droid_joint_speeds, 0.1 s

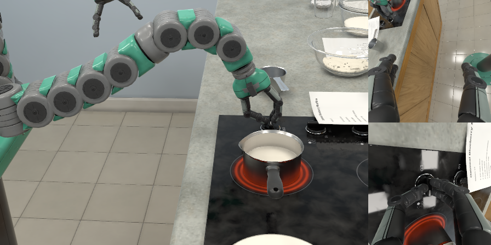R joints 13 26 -10 -6 5 33 7, 925 -145 1025, 43 8 -90, 90 4 43, 5, tips 0 -12 145, 12 9 145, -12 10 144. L joints 21 -1 23 27 0 23 -22, 461 250 1144, 35 -64 -68, -92 -11 -37, 126, tips 0 75 145, 12 -74 147, -12 -74 147. Camera 845 -1439 1733, -9 87 -49, 100 9 -4

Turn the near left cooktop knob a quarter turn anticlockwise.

[0.00, -0.06, 0.01, 0.09, 0.06, -0.06, -0.01, 1.00, 0.000, -0.023, 0.014, 0.000, 0.021, 0.001, 0.000, 0.018, 0.002, 0.00, 0.00, 0.00, 0.00, 0.00, 0.00, 0.00, 0.00, 0.000, 0.000, 0.000, 0.000, 0.000, 0.000, 0.000, 0.000, 0.000]
